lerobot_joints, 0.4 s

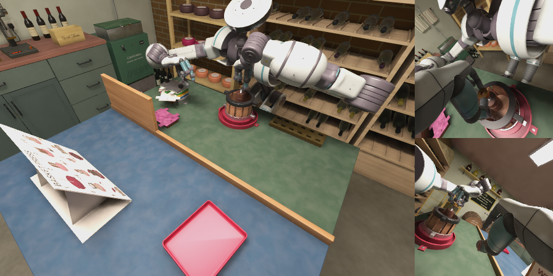R joints 100 51 -51 122 133 -44 -43, 558 25 193, -8 70 -71, -8 71 70, 23, tips 22 28 153, 22 88 155, 9 54 93. L joints -17 102 81 137 144 -79 -49, 382 215 187, -2 1 -100, 36 93 0, 15, tips 25 -34 133, 26 -82 135, 9 -55 79. Torso joints 273. Base. Camera 1069 819 660, -46 -58 -67, -79 61 1
{"right_j1.pos": 100.3, "right_j2.pos": 50.6, "right_j3.pos": -51.5, "right_j4.pos": 122.3, "right_j5.pos": 132.5, "right_j6.pos": -44.0, "right_j7.pos": -43.3, "right_grip.pos": 19, "right_thumb_x.pos": 21.5, "right_thumb_y.pos": 28.0, "right_thumb_z.pos": 152.9, "right_index_x.pos": 22.5, "right_index_y.pos": 88.1, "right_index_z.pos": 154.6, "right_middle_x.pos": 8.8, "right_middle_y.pos": 54.2, "right_middle_z.pos": 93.1, "left_j1.pos": -17.1, "left_j2.pos": 102.1, "left_j3.pos": 81.5, "left_j4.pos": 136.8, "left_j5.pos": 143.8, "left_j6.pos": -78.9, "left_j7.pos": -49.2, "left_grip.pos": 12, "left_thumb_x.pos": 24.7, "left_thumb_y.pos": -33.6, "left_thumb_z.pos": 132.8, "left_index_x.pos": 26.0, "left_index_y.pos": -82.0, "left_index_z.pos": 135.1, "left_middle_x.pos": 8.6, "left_middle_y.pos": -55.1, "left_middle_z.pos": 78.6, "t1.pos": 273.3, "forward.pos": 0.0, "left.pos": 0.0, "turn_left.pos": 0.0}

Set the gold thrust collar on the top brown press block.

{"right_j1.pos": 100.3, "right_j2.pos": 50.6, "right_j3.pos": -51.4, "right_j4.pos": 122.3, "right_j5.pos": 132.5, "right_j6.pos": -44.1, "right_j7.pos": -43.4, "right_grip.pos": 19, "right_thumb_x.pos": 21.4, "right_thumb_y.pos": 28.8, "right_thumb_z.pos": 152.8, "right_index_x.pos": 22.5, "right_index_y.pos": 88.4, "right_index_z.pos": 154.5, "right_middle_x.pos": 8.5, "right_middle_y.pos": 54.4, "right_middle_z.pos": 92.8, "left_j1.pos": -17.6, "left_j2.pos": 101.9, "left_j3.pos": 80.8, "left_j4.pos": 137.1, "left_j5.pos": 142.9, "left_j6.pos": -78.5, "left_j7.pos": -49.5, "left_grip.pos": 0, "left_thumb_x.pos": 24.7, "left_thumb_y.pos": -36.7, "left_thumb_z.pos": 131.1, "left_index_x.pos": 27.0, "left_index_y.pos": -75.5, "left_index_z.pos": 132.8, "left_middle_x.pos": 8.6, "left_middle_y.pos": -55.1, "left_middle_z.pos": 78.5, "t1.pos": 273.3, "forward.pos": -0.1, "left.pos": 0.1, "turn_left.pos": 0.0}
